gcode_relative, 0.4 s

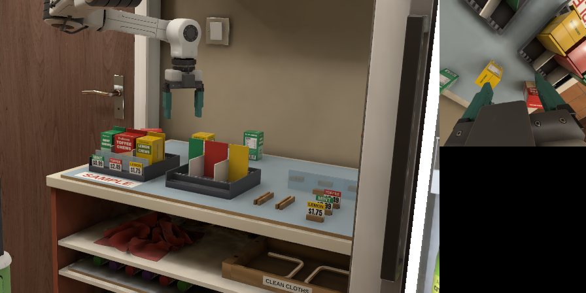R 801 136 160, 0 -1 -100, -81 58 -1, 82. Base. Camera -579 -747 436, 85 47 -22, 49 -87 4

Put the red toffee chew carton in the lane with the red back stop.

G91 G1 X15.2 Y84.6 Z-12.1 A0.3 B-0.1 C-11.6 S82.4
